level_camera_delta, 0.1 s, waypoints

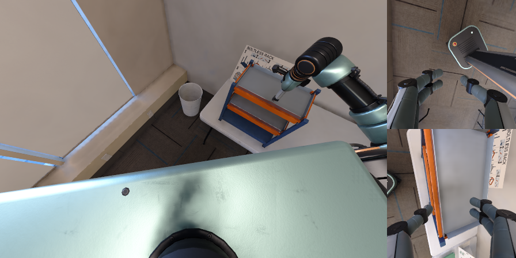R 386 450 396, 23 91 33, 54 -41 74, 69, tips 0 -44 145, 12 42 146, -12 43 146. L -252 721 -24, 7 100 -2, 89 -8 -46, 32, tips 0 25 145, 12 -24 147, -12 -24 146. Base. Camera 928, 0 91 41, 100 0 0

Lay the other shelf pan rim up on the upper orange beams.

done
